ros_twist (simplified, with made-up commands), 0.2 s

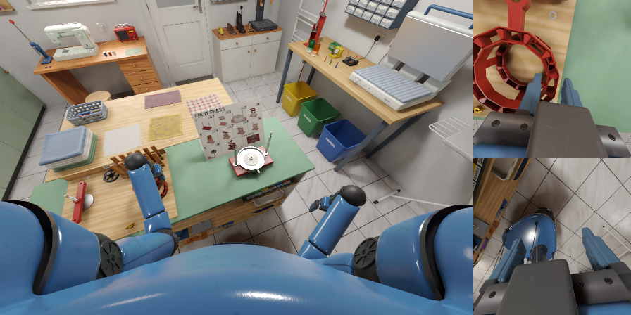R 300 -400 950, 0 0 -100, -34 -94 0, 94. L 457 405 968, 16 6 -99, 34 -94 0, 35. Base. Camera 101 1 1704, 56 1 -83, 1 -100 0

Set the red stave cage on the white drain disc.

right_twist: {linear: {x: 0.000, y: 0.000, z: 0.000}, angular: {x: 0.00, y: 0.00, z: 0.00}}
right_gripper: {position: 0.094}
left_twist: {linear: {x: 0.002, y: -0.001, z: -0.034}, angular: {x: 0.00, y: 0.00, z: 0.00}}
left_gripper: {position: 0.035}
cmd_vel: {linear: {x: 0.000, y: 0.000}, angular: {z: 0.00}}
